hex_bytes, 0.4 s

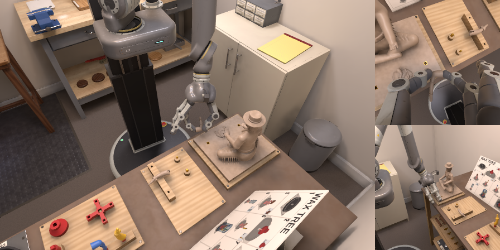R 34 684 571, -4 88 -47, -99 -9 -7, 22, tips 0 -24 175, 30 99 175, 0 21 177, -30 95 176. Camera 774, -1 76 65, 100 1 0

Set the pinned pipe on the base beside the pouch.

5EA38A6A8A3C8CA386F47800800800800800800800800800800800800
